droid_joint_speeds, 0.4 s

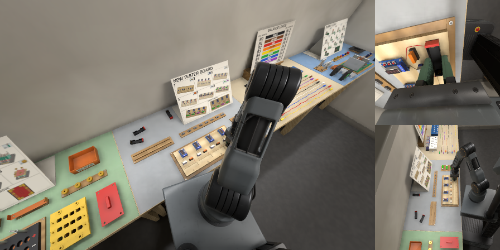R joints 42 33 129 0 19 37, 315 -226 40, 0 0 -100, -98 -21 0, 21. Torso joints 526. Base. Head -19 53. Camera 10 142 746, 57 -20 -80, -32 -95 0

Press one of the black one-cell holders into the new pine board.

[0.00, 0.02, -0.01, 0.00, -0.02, 0.00, 0.62, 0.000, 0.000, 0.000, 0.000, 0.00, 0.00]
